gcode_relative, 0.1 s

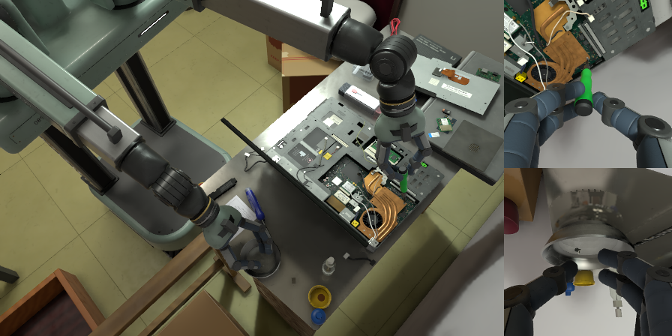R 681 -124 36, 70 10 -71, -15 99 -1, 20, tips 0 -19 146, 12 18 147, -12 18 147. L 833 176 136, 41 -16 -90, 69 70 20, 6, tips 0 11 145, 12 -11 146, -12 -13 146. Camera 864 -259 828, -36 32 -87, 78 62 -10

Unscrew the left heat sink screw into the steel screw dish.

T2 G91 G1 X0.8 Y0.4 Z-0.3 A-1.9 B1.0 C6.7 S0.0
